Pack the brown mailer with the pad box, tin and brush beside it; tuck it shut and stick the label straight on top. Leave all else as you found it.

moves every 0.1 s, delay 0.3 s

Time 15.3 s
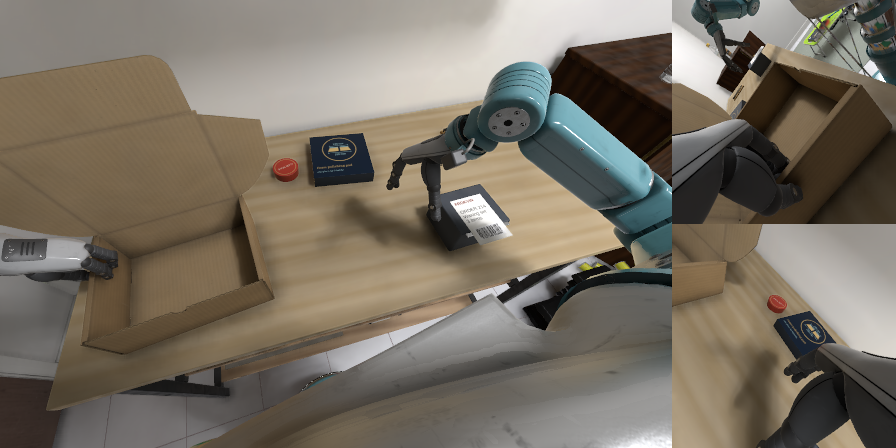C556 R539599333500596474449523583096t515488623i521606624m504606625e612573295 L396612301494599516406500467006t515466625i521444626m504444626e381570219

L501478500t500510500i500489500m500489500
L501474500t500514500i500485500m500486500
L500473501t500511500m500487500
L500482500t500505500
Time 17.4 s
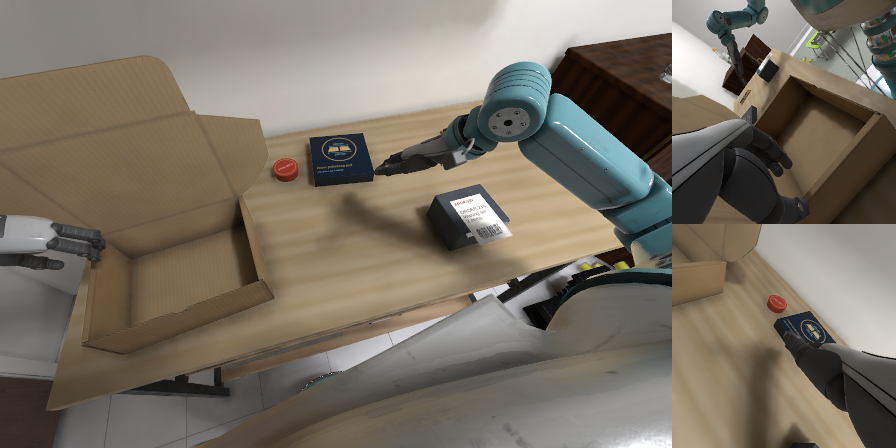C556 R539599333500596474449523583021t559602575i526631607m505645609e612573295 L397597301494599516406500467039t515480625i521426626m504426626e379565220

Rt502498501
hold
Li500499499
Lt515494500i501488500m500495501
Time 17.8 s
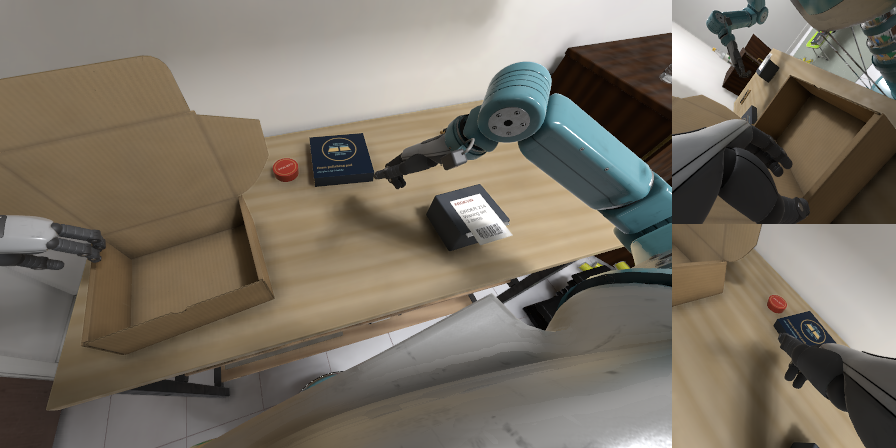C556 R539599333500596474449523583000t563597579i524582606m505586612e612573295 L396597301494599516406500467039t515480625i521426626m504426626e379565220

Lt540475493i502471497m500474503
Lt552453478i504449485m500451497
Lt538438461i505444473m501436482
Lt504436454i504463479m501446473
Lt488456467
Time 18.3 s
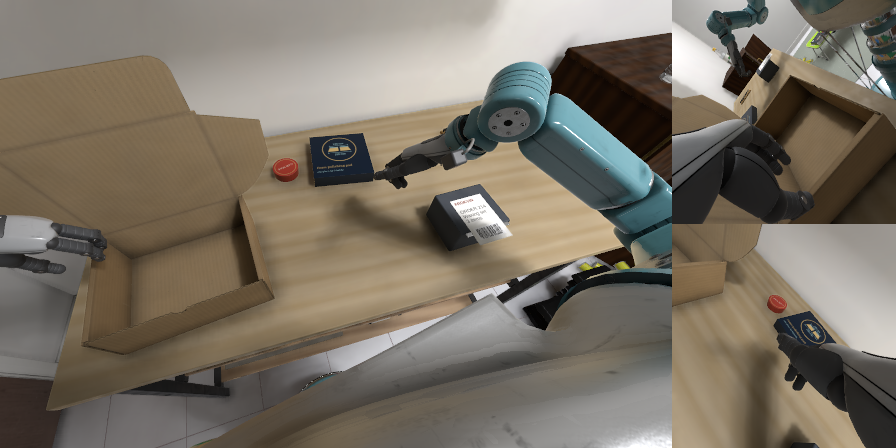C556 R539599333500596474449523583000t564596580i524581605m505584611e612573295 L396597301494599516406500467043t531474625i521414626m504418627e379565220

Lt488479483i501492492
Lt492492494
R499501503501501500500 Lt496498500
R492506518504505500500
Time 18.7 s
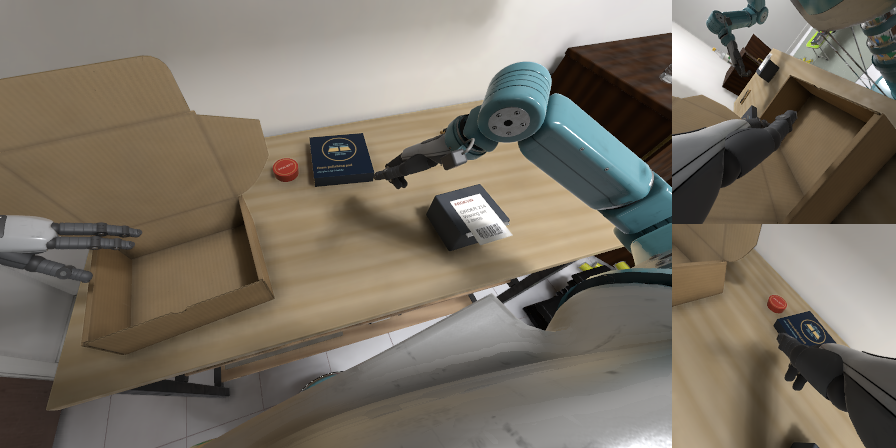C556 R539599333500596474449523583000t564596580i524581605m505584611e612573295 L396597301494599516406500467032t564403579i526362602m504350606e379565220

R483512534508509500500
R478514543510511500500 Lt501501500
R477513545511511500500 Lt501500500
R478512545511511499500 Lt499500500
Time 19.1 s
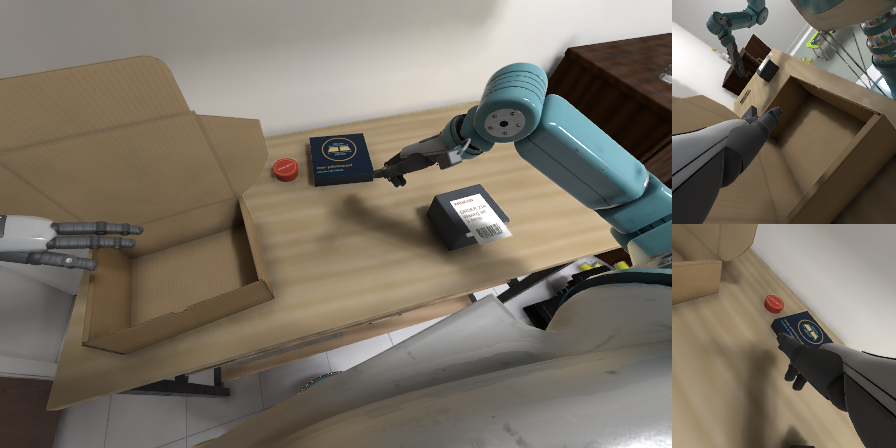C556 R538600336499597476452521585000t564596580i524581605m505584611e610574297 L396597301494599516406500467030t557396574i527356597m504347602e379565221

R478512545512512498500
R477513545512513497500
R476512545512513497500
R476512545512512498500
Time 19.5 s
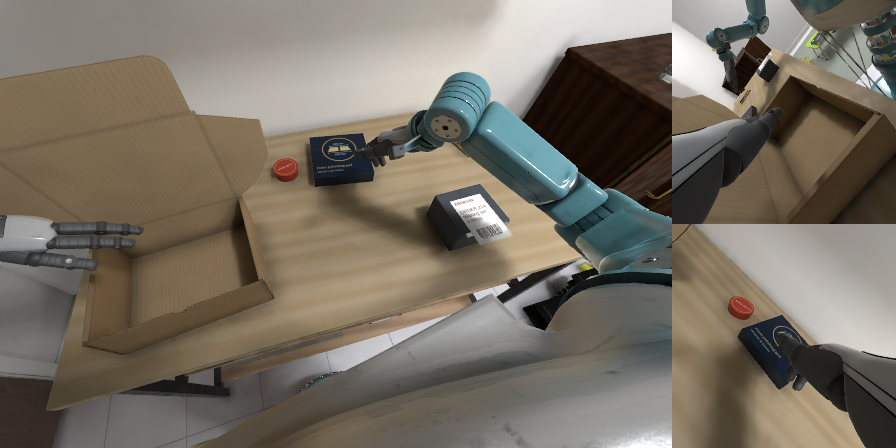C556 R529605355497599490466508594000t564596580i524581605m505584611e598582304 L396597301494599516406500467030t557397574i527356597m504347602e379565220

R476513545512511498500
R477514544512511498500
R477515544513511499500
R477516544514511500500
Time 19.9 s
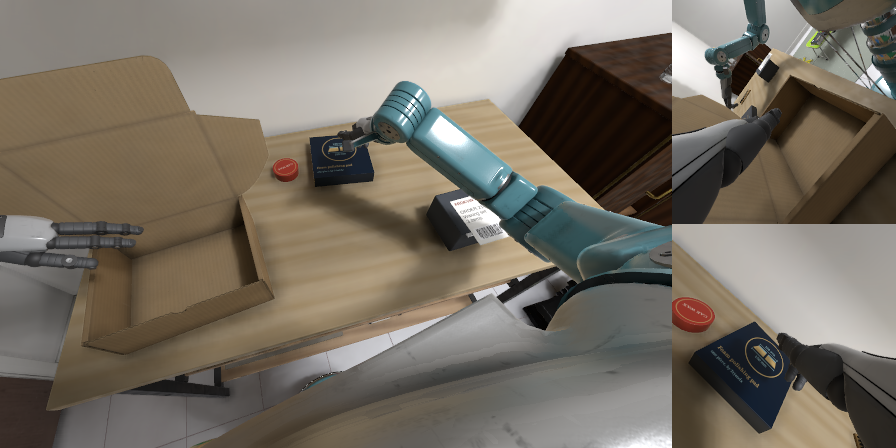C556 R519611375501600506484494599000t564596580i524581605m505584611e581586310 L396597301494599516406500467030t555396574i527356597m504347602e379565220

R477518543514510501500
R478518542515510503500
R481517538515509504500
R488511523510505503500
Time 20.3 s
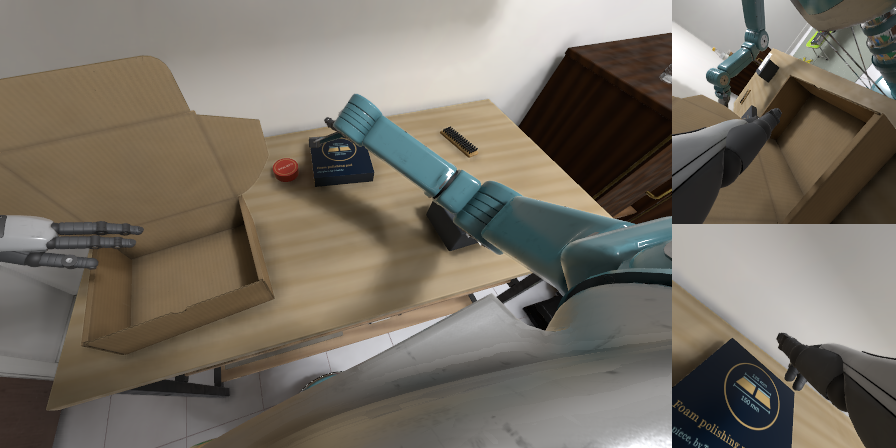C556 R510617395506597523500477597000t564596580i524581605m505584611e563588314 L396597301494599516406500467030t555396574i527356597m504347602e379565220

hold
R500501501
hold
hold
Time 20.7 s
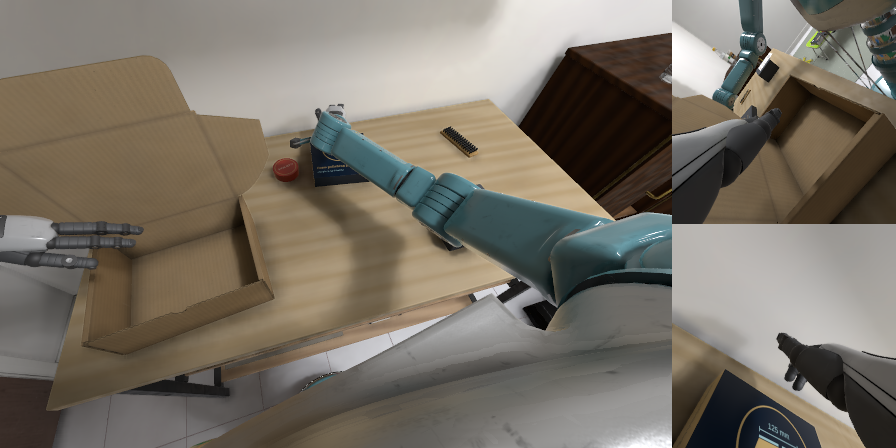C556 R502623409506592538512461591000t564596580i524581605m505584611e547585316 L397597301494599516406500467030t555396574i527356597m504347602e379565220

R500516499501499500500
R500529498
R500528496
R500518493
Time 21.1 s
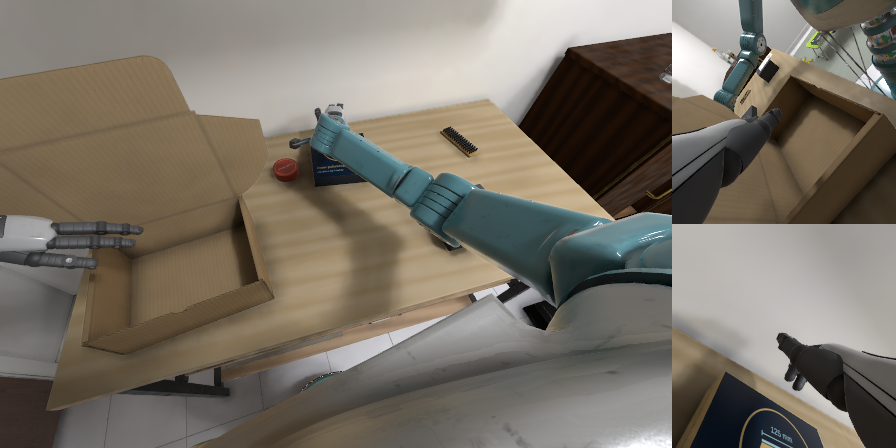C556 R502623410506592540513460591000t564596580i524581605m505584611e547585316 L397597301494599516406500467030t555396574i527356597m504347602e379565220

R502511486e510508494
R503506479
R504502473i499499499
R504501469
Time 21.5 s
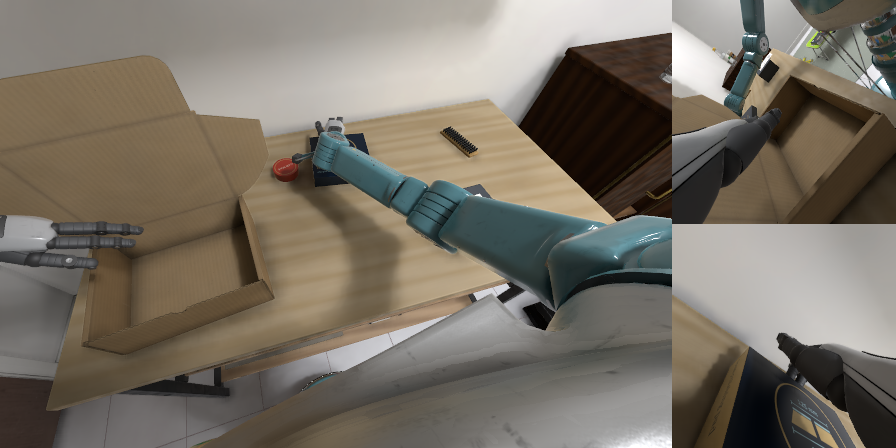C556 R502633409505591541512459590000t564596580i524581605m505584611e546588313 L397597301494599516406500467030t555396574i527356597m504347602e379565220

R505500468
R505500468
R505500467
R505500467e517509486
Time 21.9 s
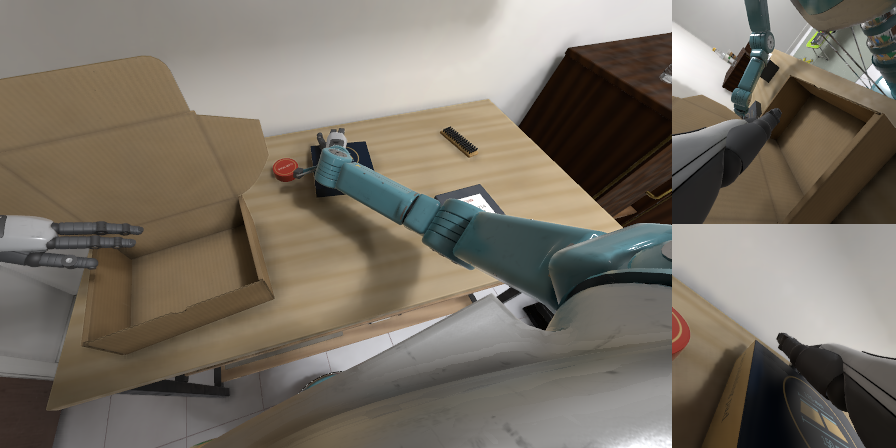C556 R503635398505591541512459590000t564596580i523581605m505584611e554594308 L396597301494599516406500467030t555396574i527356597m504347602e379565220

R504501468
R504501468i501500500
R505501467
R505500467
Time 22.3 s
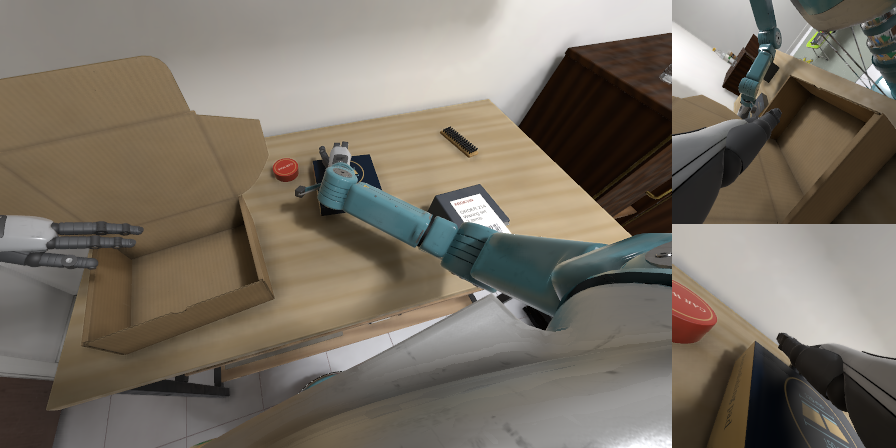C556 R505635384505591541512459590000t564596580i523581605m505584611e562599301 L396597301494599516406500467030t555396574i527356597m504347602e379565220

R504500467
R504500469e511505487
R504501471e511504488
R504500475e508504489
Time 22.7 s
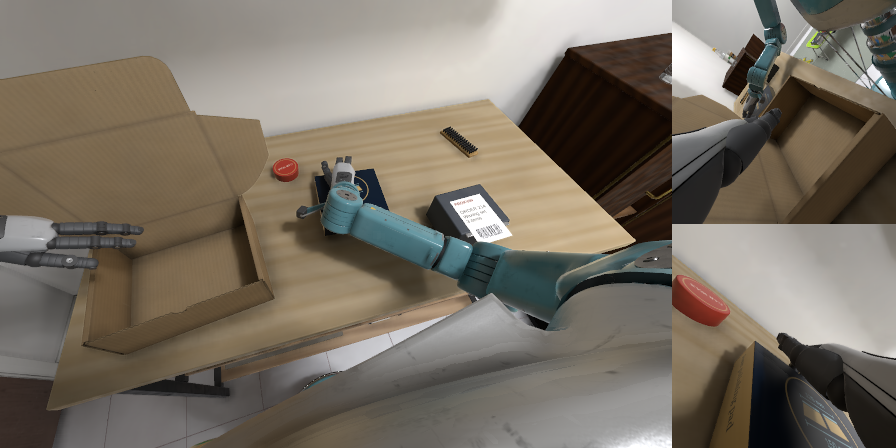C556 R507635370505591541512459590000t564596580i524581605m505584611e568603294 L396598301494599516406500467030t555396574i527356597m504347602e379565220

R502498481i499500500e505503491 Le498497499
R501493488e503501496
R501484495
R501474499
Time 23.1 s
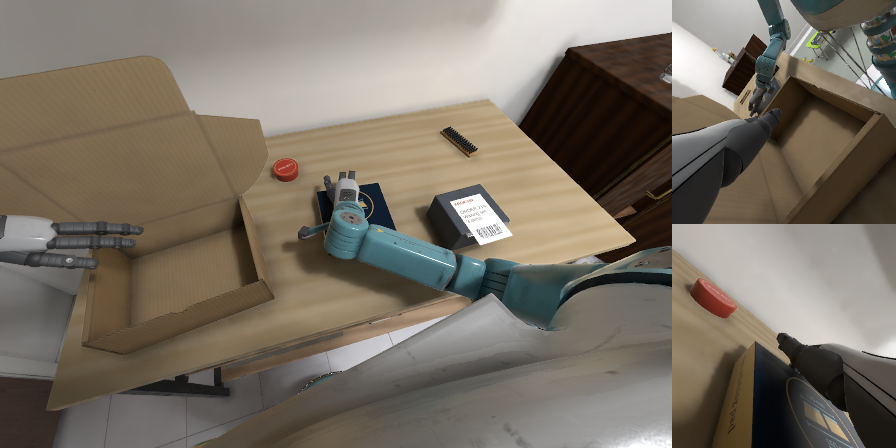C556 R509635359505591541512459590000t564596580i524581605m505584611e572604288 L397597301494599516406500467030t555396574i527356597m504347602e379565220

R500462501
R499457501
R499471501
R500490500
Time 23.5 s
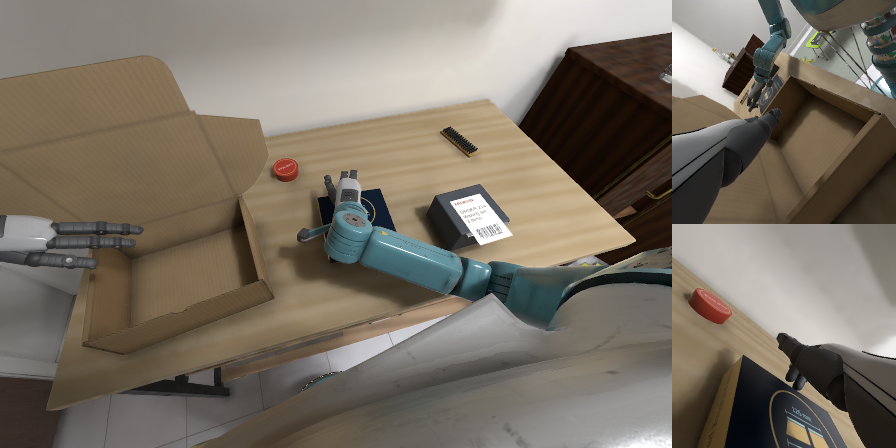C556 R509628354505591541512459590000t564596580i523581605m505584611e573604288 L397597301494599516406500467030t555396574i527356597m504347602e379565220

hold
R500500500
hold
Rt499501499i501506504m500503502
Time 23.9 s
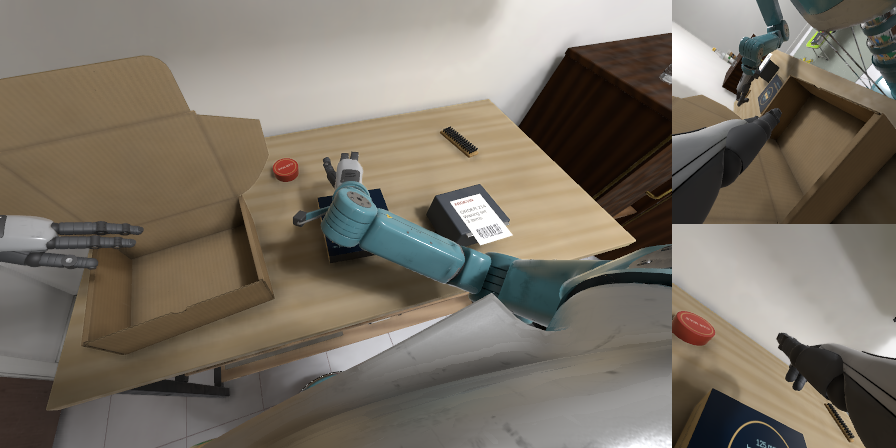C556 R509616354505591541512459590000t564596580i523581605m505584611e571603291 L396597301494599516406500467030t555396574i527356597m504347602e379565220

Rt497504497i502528509m500520509
Rt496505496i503549501m500542508
Rt492507496i503552490m500558493
Rt496504497i502535484m500545486
Rt495503499
Ri500505494m500508493
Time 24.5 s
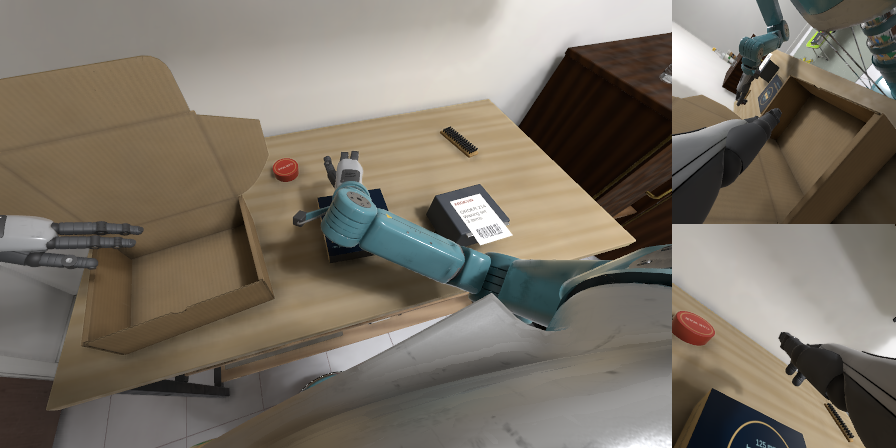C556 R509616354505591541512459590000t563598578i524597613m505596618e571603291 L396597301494599516406500467030t555396574i527356597m504347602e379565220

Rt498501500m500506494
R502500500499500501500i500501499e505498502 L503500500499499499500
R512500496496500510500e521497495 L516498501495491496500
R524500492493501520500e537497484 L531497502490483493500
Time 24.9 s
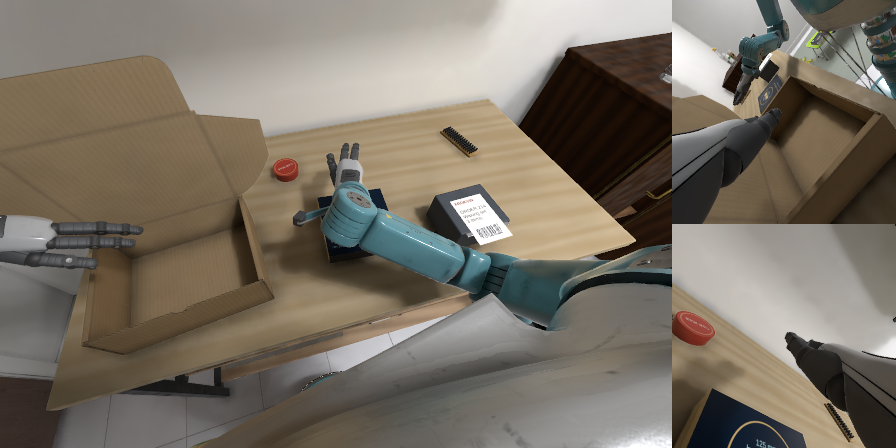C556 R509616354505591541512459590028t557603575i527642598m505648607e571604291 L396597301494599516406500467030t555396574i527356597m504347602e379565220

R528499490490502525500e543495479 L539495502487479491500
R526498491489503525500e539492479 L539495502487479490500
R523496492487504523500e532492482 L536495503487478490500
R520495493486506522500e526492484 L535496502486477490500
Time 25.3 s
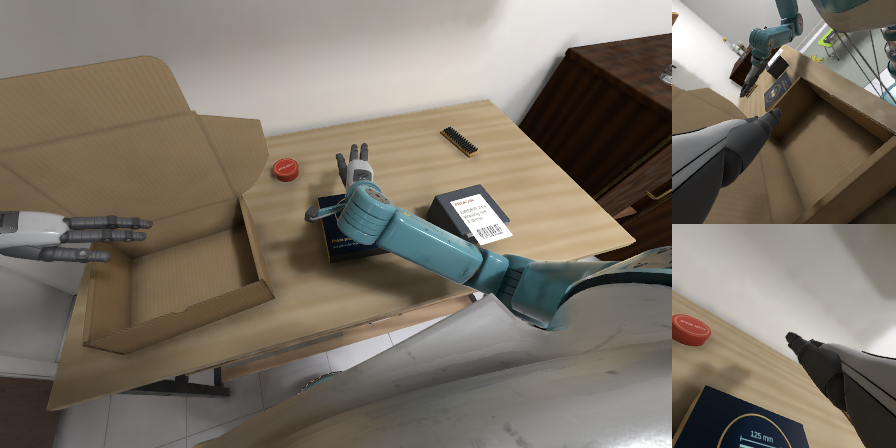C556 R514616352492593536518466592030t556604575i526643597m505653602e579603288 L403597301498600508411502455030t555396574i527356597m504347602e379565221

R517493494484507521500e518494488 L534495503486477489500
R515492494483507520500e512496491 L533494504487477490500
R511491494482508518500e506499495 L532495505487477490500
R509489494481509517500 L532495505486477490500
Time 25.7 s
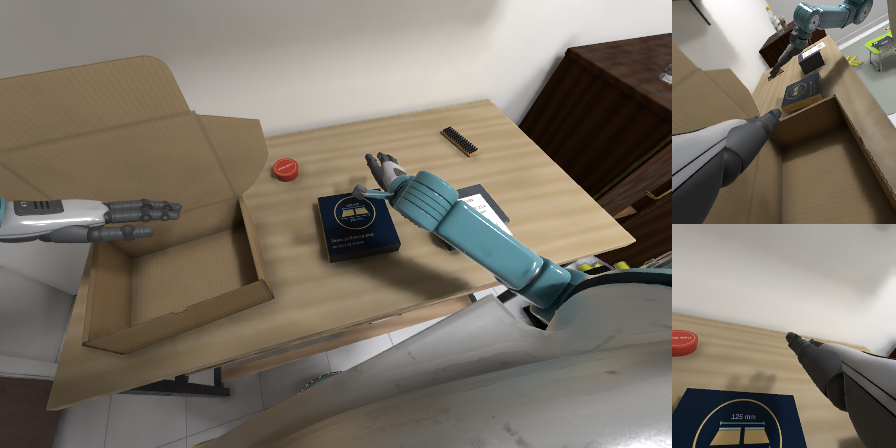C556 R522615348461590520531492595030t556604575i526643597m505653602e593599280 L420595301512599490430501429030t555396574i527356597m504347602e380567224

R507488493480509516500 L531494506486476490500
R505487493480510515500 L531495507487476490500
R502486492479510514500 L531495509487476490500
R500485491479511514500 L531496509487477490500
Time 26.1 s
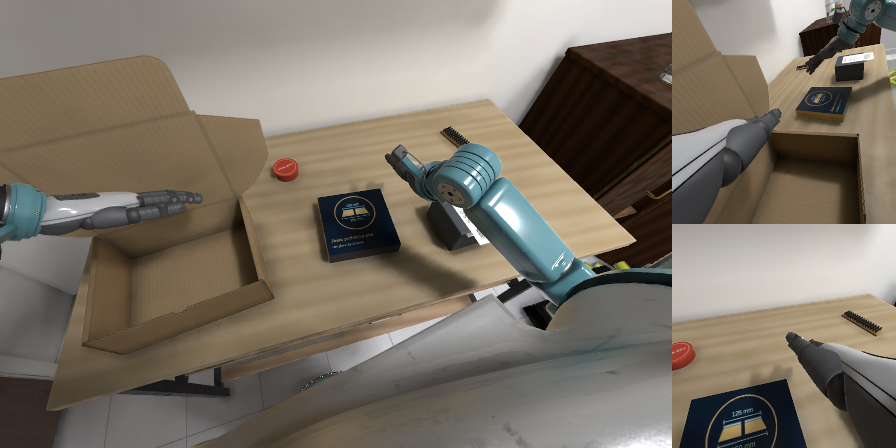C556 R527610345438578504540527588030t556604575i526643597m505653602e596598277 L434592303532592478457493410030t555396574i527356597m504347602e383569229

R498484491480512513500e497498511 L532496510487477490500
R496483490481513512500e507491513 L533497512486476490500
R496482489481514512500e511489512 L534497513486476491500
R495484488482514511500e510490508 L535499514487476491500
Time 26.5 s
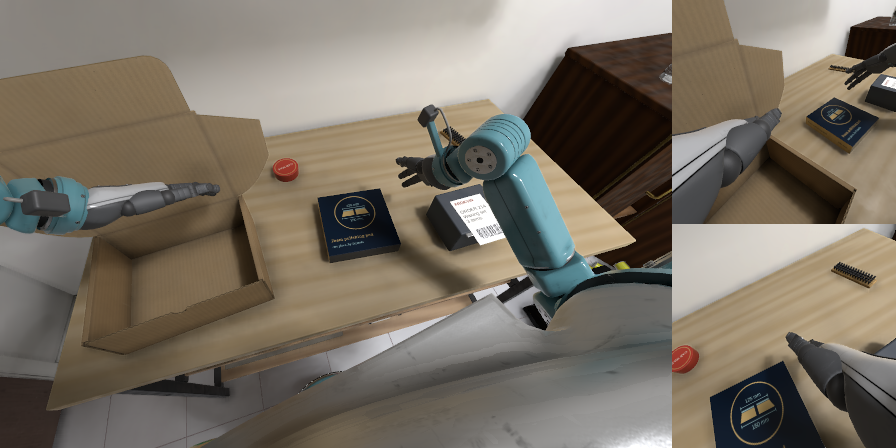C556 R527604341422562494542560568030t556604575i526643597m505653602e592600280 L448590306553581475488478403030t555396574i527356597m504347602e386572235

R496490492489509507500e507494504 L536499515487476491500
L537500516487476491500
L537502517487475491500
L537504517487475491500
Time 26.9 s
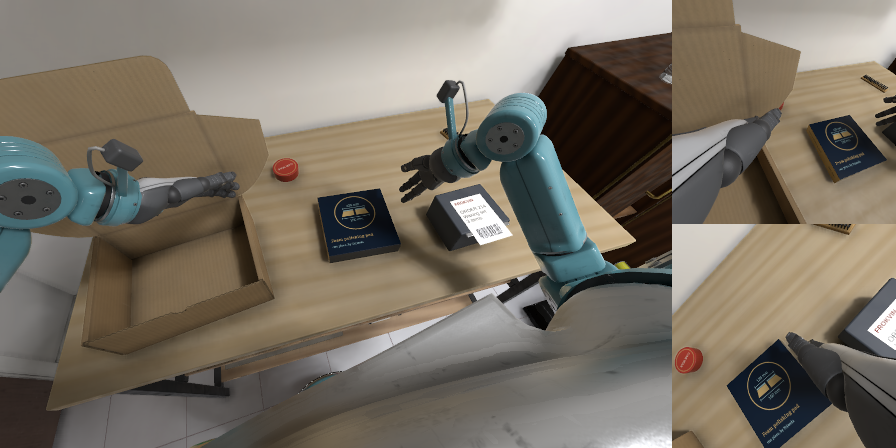C556 R525596337412547495541580543030t556604575i526643597m505653602e595596284 L462588311568570480514461409030t555396574i527356597m504347602e393575244

L537505517487476491500
L538506518487476491500
L538508518487476492500
L537510517487476492500
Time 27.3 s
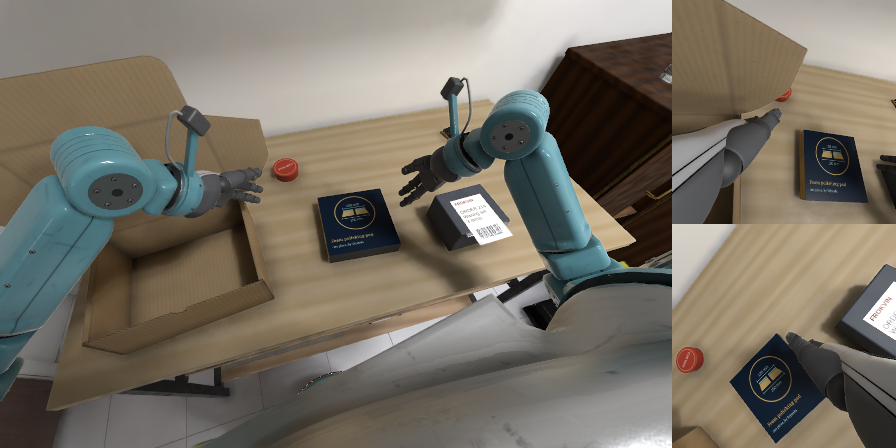C556 R525595336410544497540585536030t556604575i526643597m505653602e596596284 L478588318582558495537441428030t555396574i527356597m504347602e406579254

L536512516487475491500
L534512515488477492500e534501512
L521507509492486495500e519496509
L507502504e505497504
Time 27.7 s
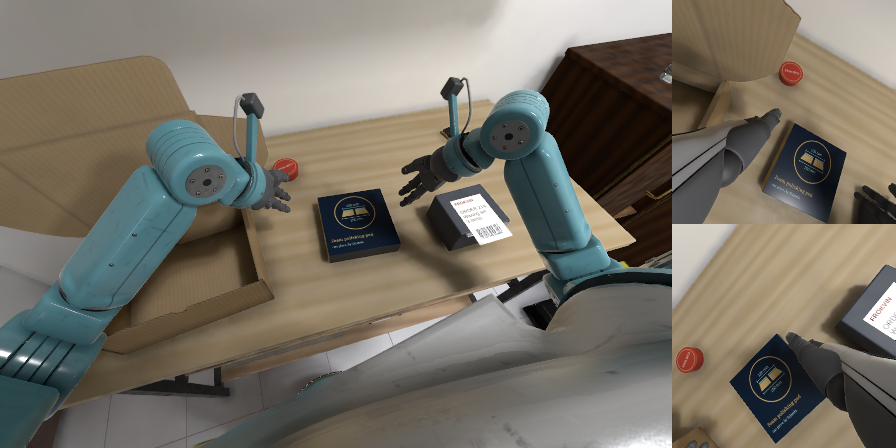C556 R525595336410544497540584536030t556604575i526643597m505653602e596596284 L494591326587548514549425456030t555396574i527356597m504347602e422583262

L500500501500499500500
L499500500
R500502500 L500503500
R498518500500500501500e509498489 L502519501500500499500e493501497
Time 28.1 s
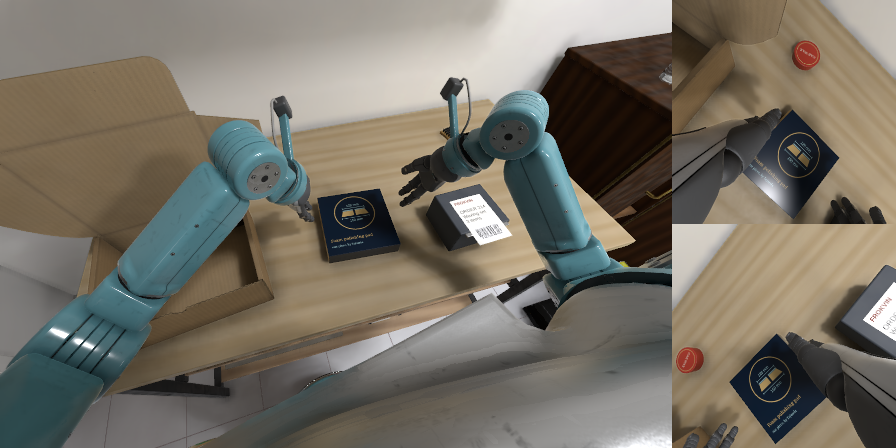C556 R525595336410544497540584536030t556604575i526643597m505653602e596596284 L506595332585543530550415481030t555396574i527356597m504347602e432583266

R496533499499499503500e512500479 L504533502500500498500e492506493
R495532498499499504500 L505531502501501496500e497510490
R494521498499499505500 L506522500501501495500e501511491
R494510498499499504500 L506511500501501496500
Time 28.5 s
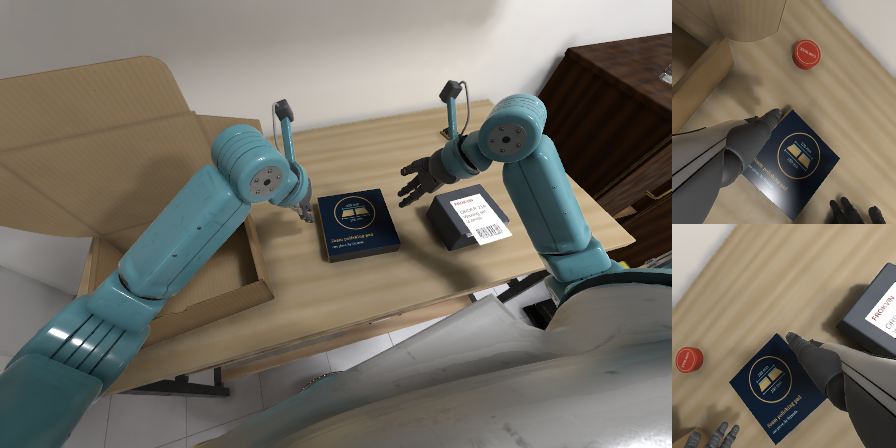C556 R524598336410543497539585536030t556604575i526643597m505653602e597596283 L506598332585543530549415481030t555396574i527356597m504347602e431583265

R495503499499499503500 L505504500501501497500
L503500501
R497498499m500498502 L502498500
R497489499 L501488500
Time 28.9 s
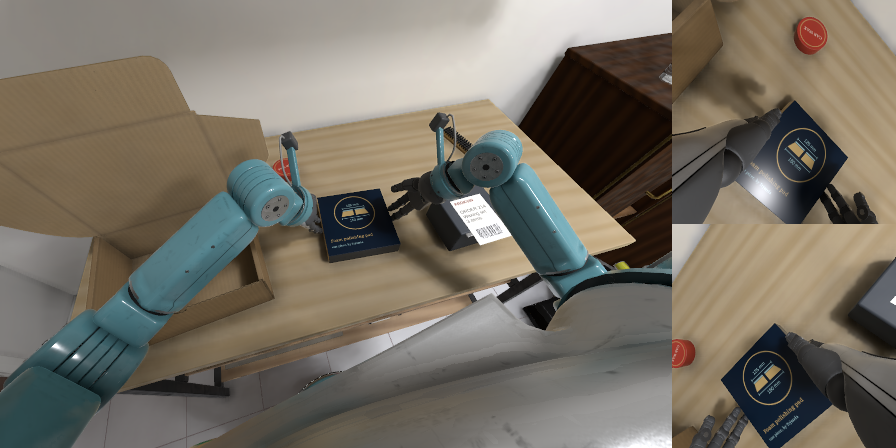C556 R522607335408538495534587535030t556604575i526643597m505654601e598598276 L508607333588538530545413480030t555396574i527356597m504347602e430587262

R496478498500499501500m500497503 L499477499500500499500m500502503
R491470496500497501500i500498502 L494470495500498499500
R485468494500495501500m499498503 L488467491500496499500m500503504
R477466492500494501500i500498502m499497504 L481466488500495499500
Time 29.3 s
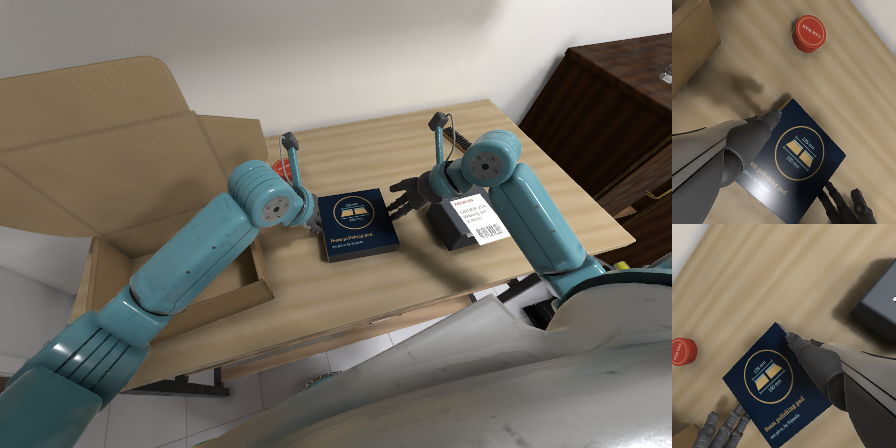C556 R521606335407537494533588535031t556604575i527645595m505655600e598598277 L509606333588537530544412479031t555396574i527355595m504345600e430586262

R471466490500493501500i500498503e491485539 L475466486500494499500i500502502
R466468487500492501500e489482541 L470468484501494499500
R464471486500493502500i501498503m500496504e486481540 L468471482501494499500
R461476484499494502500m500496504e476487535 L465476481500495499500i500502502e473495489
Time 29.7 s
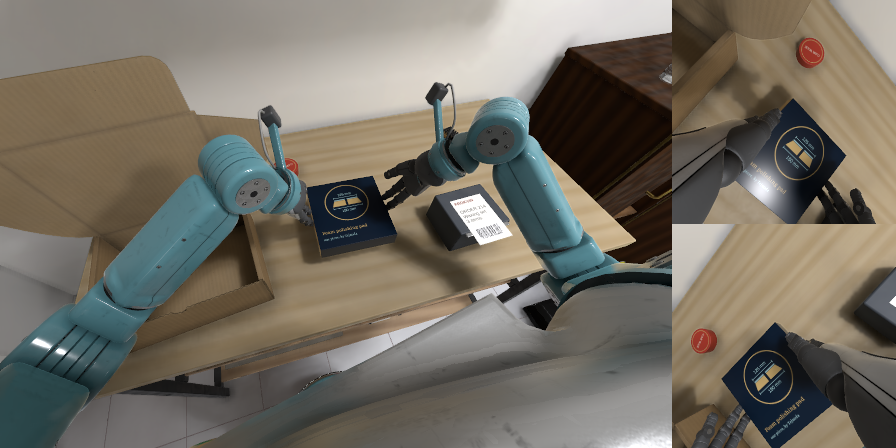C556 R515593333408537490531588537031t556604575i526644596m504655600e595595288 L503593330586537534545412482031t555396574i527355595m504345600e426584263

R460481483499494501500i501498502m500496505e464494529 L463480480500496498500i500503503e471496486
R458485482500494501500e458498524 L462484479500496498500m500504504
R456489481500495502500e463493523 L461488479501497499500
R455492481499497502500e463493518 L459492480501498499500i500503504m500504505
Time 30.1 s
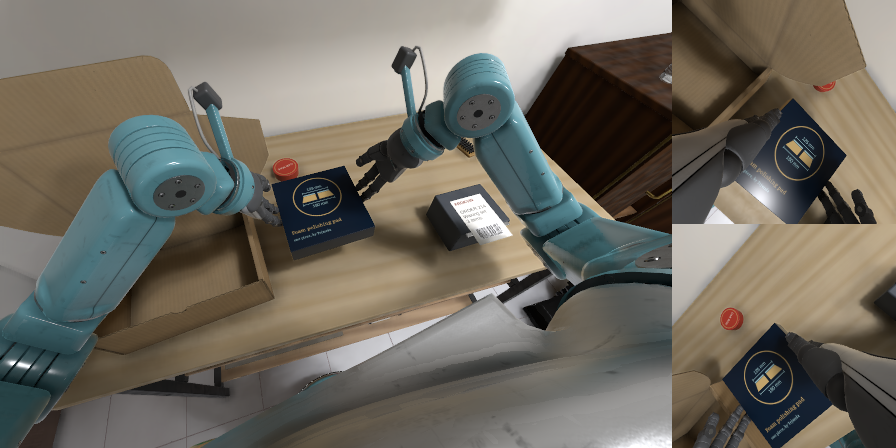C556 R503582328409537482528588539031t556604575i527644597m504654601e588588305 L491582324583537542546413486031t555396574i527356595m504345600e416581260

R455495481499497502500m499497504 L459495480500499499500i500503504m500504505
R454497480 L458497480500499499500m500505505
R454499480m499498503 L457499480m500504504
R453500481m499495505 L457500481m500504504
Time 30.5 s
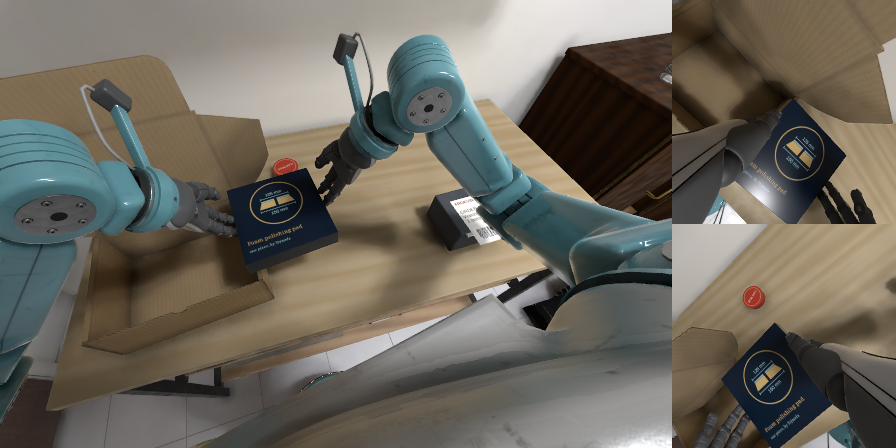C556 R486576320410537476525588541031t556604575i527644596m505654601e572585315 L474576315580537547547412488030t555396574i527356596m504346601e404580251

R452501482 L457500482i500502502
R452501483i500497503m500496504e461493500 L456501484501502498500
R452501484499501502500m500496504e464487502 L455501486501503498500
R451500485499502502500m501497502e462489497 L455500488m500504505
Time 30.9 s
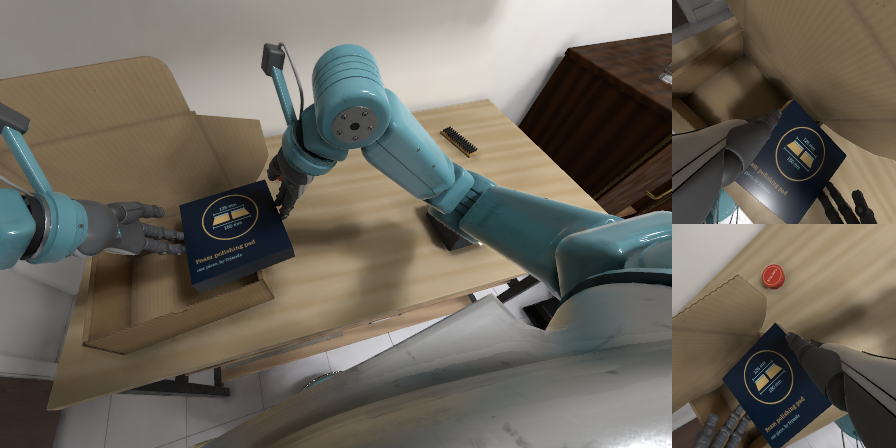C556 R465575312411537474524588541031t556604575i527644596m504654601e553585317 L453576306579537549547413490029t555396574i527357597m504347602e392580236

R454500486500502502500e462493491 L458500489501503499500
R470500491m501498501e476497492 L474500493
R487499496m501498501 Lm500505506
R497499500m501498500 L502499501
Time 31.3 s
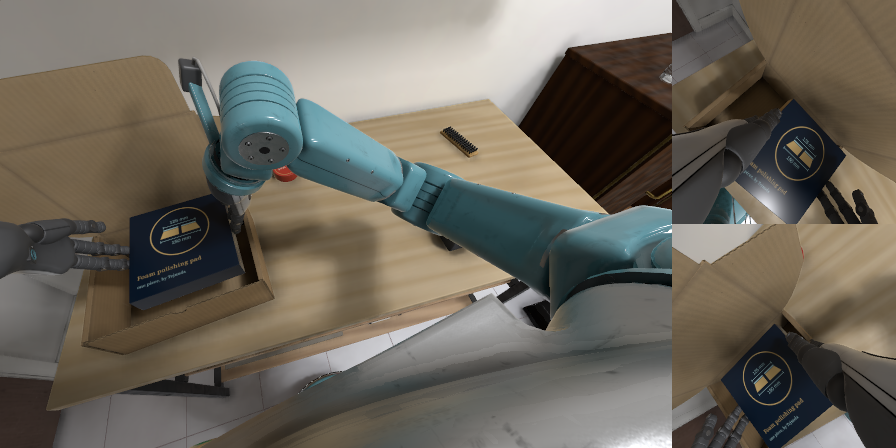C556 R445576305411537475525588541029t556604575i527642598m504652604e536580317 L433576300580537547547413489030t555396574i527357597m504346601e384575218

Lm499504505
R498500499499500502500i499500501m501499499 Lm499505505
Rm500498500 Lm500506506
Ri499499501m500498500 Lm500506506
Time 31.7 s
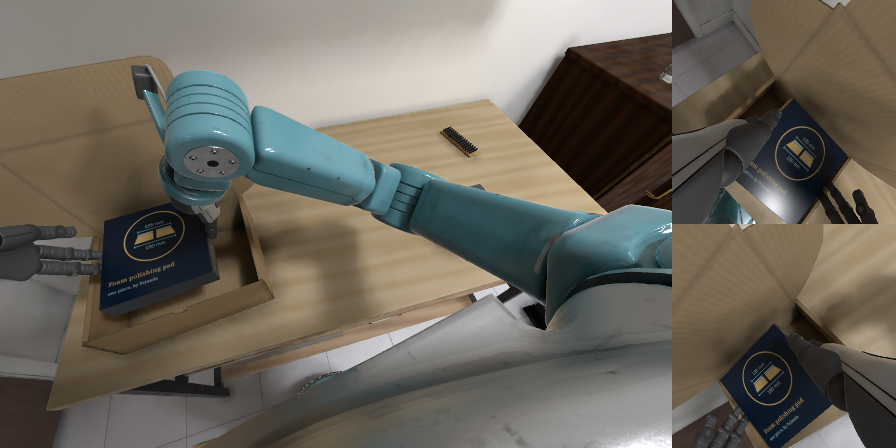C556 R438576303410538477526587541029t556604575i527642598m504653603e529578315 L426576298580537546547413488030t555396574i527357597m505346602e382573213

Ri499498502m500496502 Li500501501m501504503
Rm501497502 Lm501503503
Rm501497503 Lm501503502
Rm501498504 Li500500501m501503503
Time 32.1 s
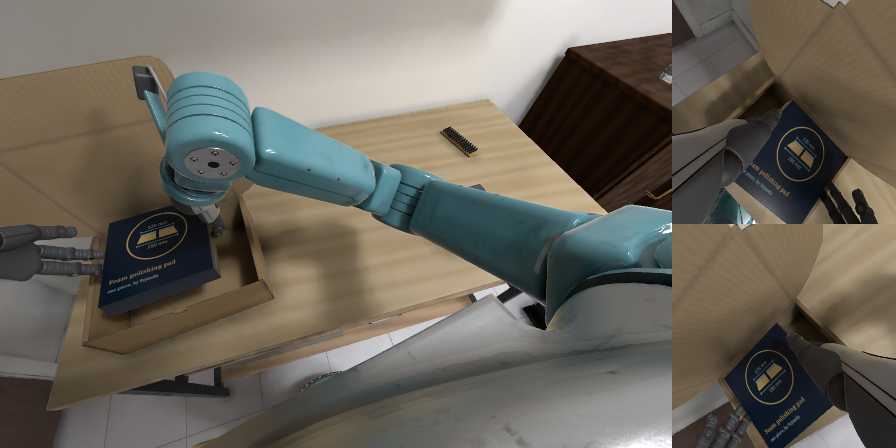C556 R438576303410537477526587541031t556604575i527644596m504654599e530578315 L426576298581537546547413488029t555396574i527358598m503348603e382573213

R497509503499500502500 L500509504i500500501
R495525507i499497503m500497505 L498525508
R495537509 L498537510500502498500i500501501m501503504
R496542507i499497503 L499541508
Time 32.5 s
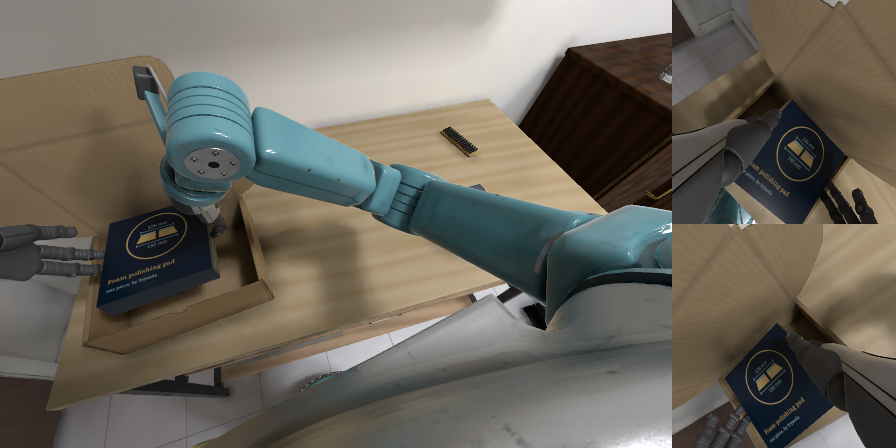C556 R438576303410537477526587541030t556604575i527644596m504653599e530578315 L426576298581537546547413488029t555396574i527357597m504347602e382573213

R497542504m501496505e516517491 L501542505m501505505
R498540501i499497504m501496506e515516491 L502540502i500500499m501504505
R498534499m501495507e512514490 L503534501i500500499
R499527499m501494508e509511491 L503527500
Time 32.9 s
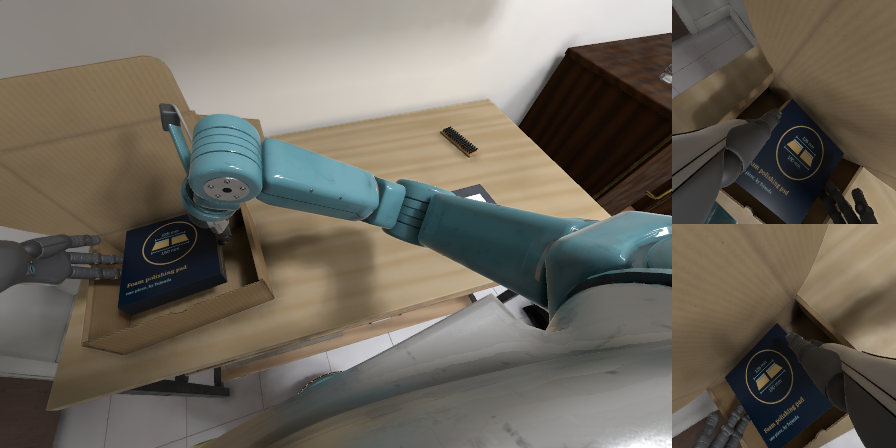C556 R436589306410537477525588541030t556604575i527644596m504654600e535585312 L424590301582537545546412488030t555396574i527357597m504346602e385578210

R499518499499500501500m501494507 L502518500501500500500i500500498
R499511500 L502511500500500500500m501503503
R500507500500501498500m501495506 L502506500499499502500i500499497
R501506501502502495500i499503497m501495506 L500503500498498505500i499499497m500502502
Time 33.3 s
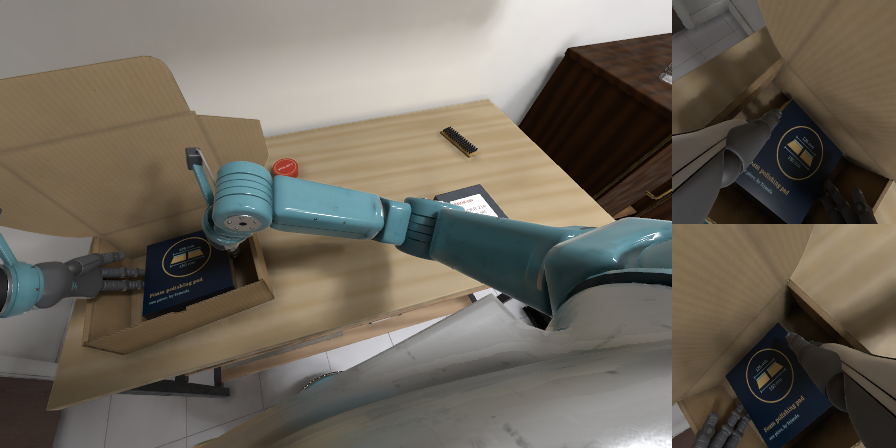C556 R436604307410537477525588541030t556604575i526641599m504655600e540590309 L424604302582537545546412488029t555396574i527357598m504347602e388583207

R502504502502503493500i499505495 L499500499497497507500i499499496m499502502
R505500503502503492500i499506493 L498497499496497508500i500497496m499500499
R504491501502502494500m499502498 L498490499497497507500i501497496m499498498
R502482500501501496500m499503496 L498481499i500499500m499497497
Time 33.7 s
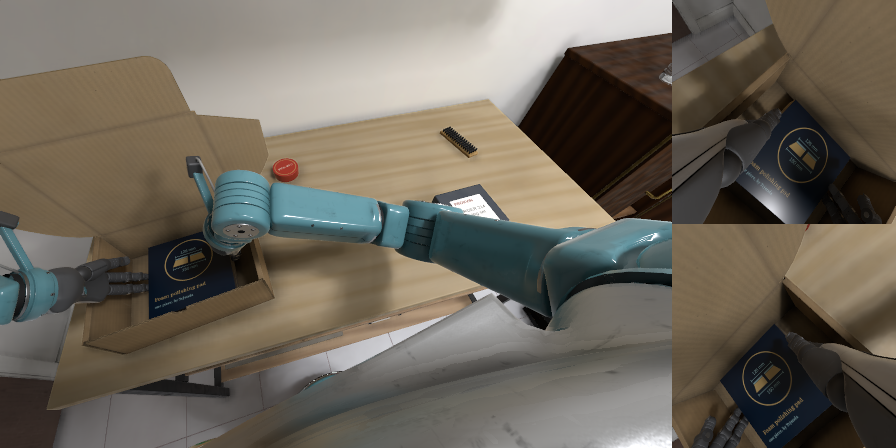C556 R436606307411541480530585543026t556604575i527637603m505652604e538590309 L424608302579541546551415490028t555396574i527358599m506349604e389583207

R501471500m499503496 L499471499
R500460501m500500499e487483510 L500461499i500502502
R505455499500500502500m500499500e491482512 L497455496500501499500i500500499
R512454498499499504500m500504495 L493454490501502497500i500499499
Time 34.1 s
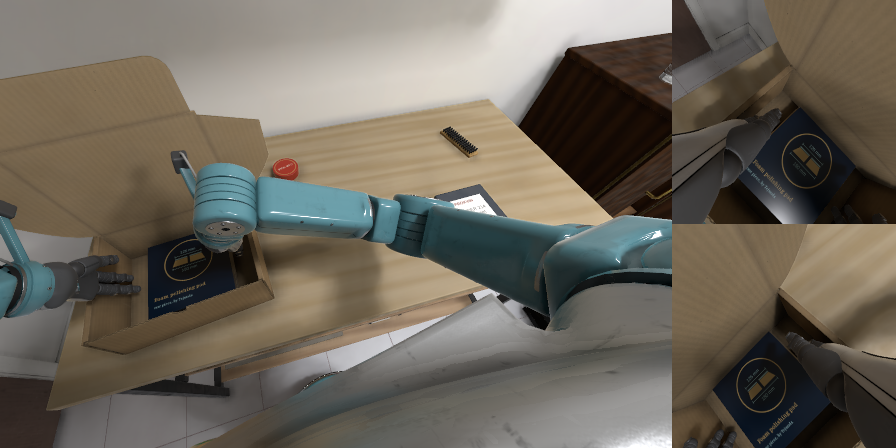C556 R438605308415549484539581544029t556604575i526643597m505651605e534587310 L423605301573550547559419495030t555396574i527355595m505348603e387582210

R522456496497498506500 L488456482502502494500i500500499
R530460494496496509500e519497510 L483460474504503491500i500501501
R526473494497497508500e521498510 L486472478503503492500
R513489497m500499500e512498506 L493487489502502496500
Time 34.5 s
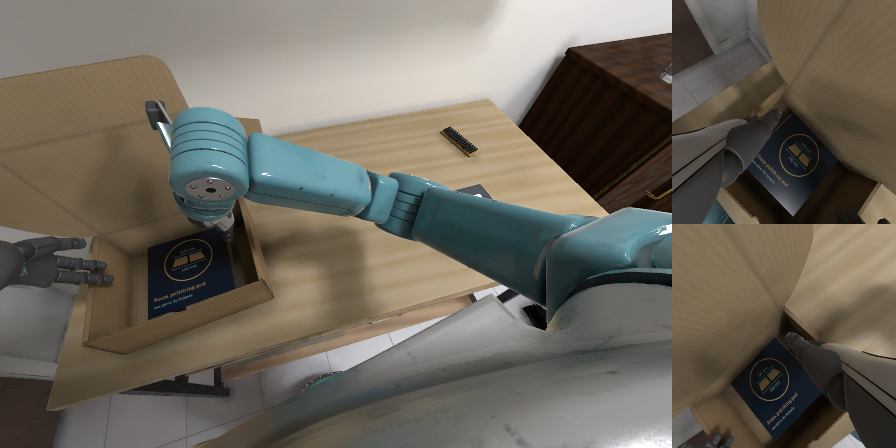C556 R440585307414548483537582543027t556604575i526643596m504648608e531580314 L422586299574549547557418494030t555396574i527356596m504347602e383575213

hold
hold
Rm500505493
R500500500
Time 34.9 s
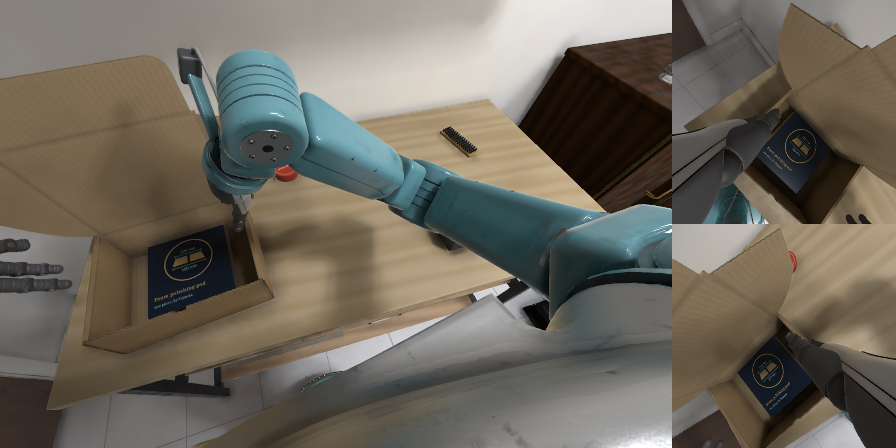C556 R450573305410539479528587541029t556604575i526643596m504650606e537579318 L416573291579539546549414489030t555396574i527357597m504347602e380569204

Lt501500500
Lt513510505i499505506m500503503
Lt523535522i497514514m500514512
Lt512565539i496529523m500529519
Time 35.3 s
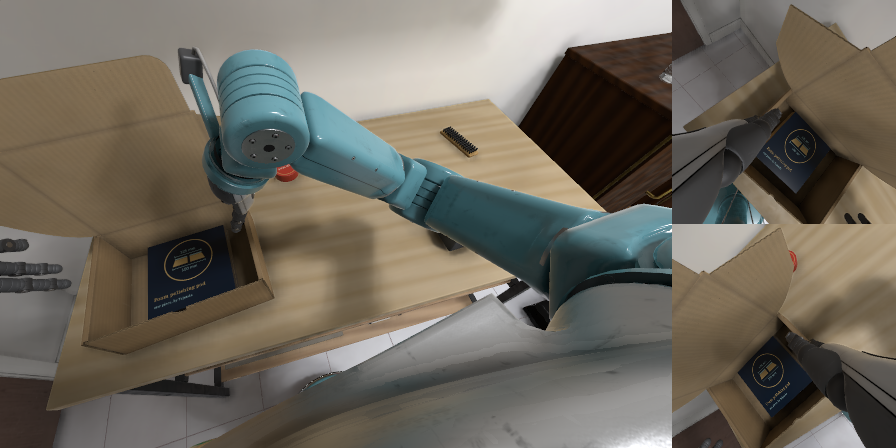C556 R450573305410539478528587541028t556604575i526643596m504649607e537579318 L416573291580539546549414489030t555396574i527357597m504347602e380570204

Rm500499500 Lt476588545i496530521m500540519
Rm500503496 Lt445585531m500530512
Lt446557512i498513506m500519505
Lt469529499m500508501
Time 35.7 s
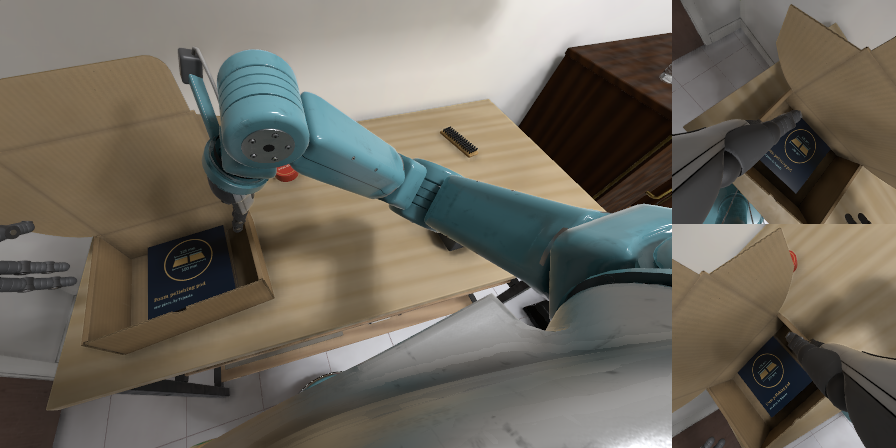C556 R450573305410539478528587541028t556604575i526643596m504650606e537579318 L416573291580539546549414489045t576425593i524370610m504360614e380570204

Lt490513497
Lt494505498
Rt501500500i500499501
Rt514488507i499494508m500502498
